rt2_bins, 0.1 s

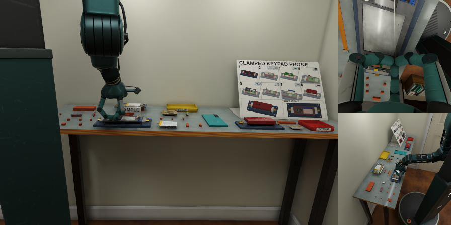R 209 223 26, -5 2 -100, -82 -57 3, 4, tips 0 -11 135, 8 5 135, -9 5 135. Base. Camera -163 -530 296, 64 72 -28, 75 -66 3

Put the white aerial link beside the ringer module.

0 128 128 127 128 128 128 240 128 128 128 128 128 128 128 128 128 128 128 128
